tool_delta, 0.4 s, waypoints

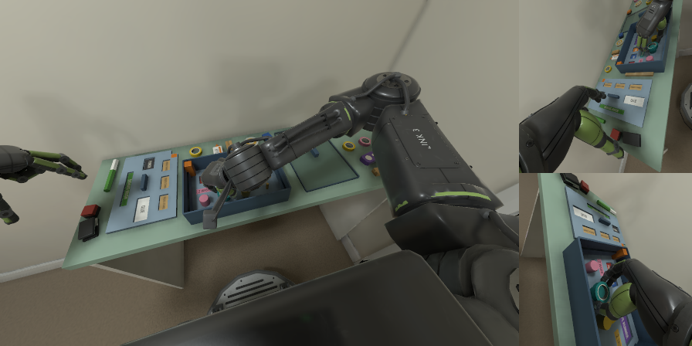R -98 416 260, 10 98 18, -87 -1 49, 37, tips 16 21 124, 23 73 125, 6 73 126, -10 43 56, -22 42 51. L -422 297 181, 0 100 0, -48 0 -88, 96, tips 15 12 123, 24 -105 124, 6 -106 125, -10 -40 66, -21 -39 60. Base. Head -15 52. Camera 1263, 0 79 62, 100 0 0

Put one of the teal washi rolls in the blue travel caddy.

R501500502500500500485t500510498i499495499m500495499r500500499l500500500 L500500500t500500500i500500500m500500500r500500500l500500500 B500500500
